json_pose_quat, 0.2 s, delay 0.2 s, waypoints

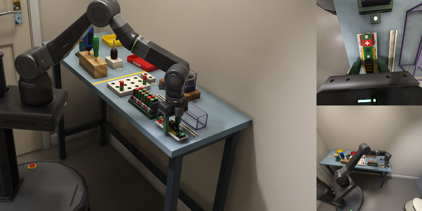R 672 -237 23, 0 -1 -100, 77 63 0, 46. Base. Camera 628 -1509 849, -1 87 -50, 100 5 7
{"arm": {"position": [0.672, -0.237, 0.023], "rotation": [0.001, 0.427, 0.904, -0.002], "gripper": 0.046}, "base": [0.000, 0.000, 0.000]}

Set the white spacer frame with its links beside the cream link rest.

{"arm": {"position": [0.672, -0.237, 0.018], "rotation": [-0.001, 0.427, 0.904, -0.001], "gripper": 0.038}}
